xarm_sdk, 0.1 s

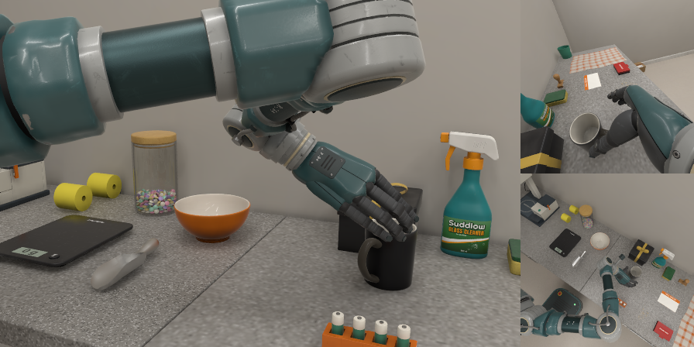R 539 -443 139, 59 -35 -73, -51 -86 -1, 96, tips 15 -12 123, 21 106 124, 4 106 125, -13 107 122, -28 104 102. Camera -182 -549 364, 90 36 -24, 37 -93 1
arm.set_servo_cartesian([538.7, -443.3, 138.8, -179.5, -43.1, -31.1])
arm.set_gripper_position(850)
arm.move_thumb(15.0, -12.1, 123.1)
arm.move_index(21.1, 105.7, 124.2)
arm.move_middle(4.0, 106.3, 125.3)
arm.move_ring(-12.5, 106.7, 121.6)
arm.move_little(-28.1, 104.4, 102.2)

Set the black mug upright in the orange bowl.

arm.set_servo_cartesian([560.8, -437.9, 139.2, -179.4, -43.1, -31.1])
arm.move_thumb(14.9, -12.0, 123.1)
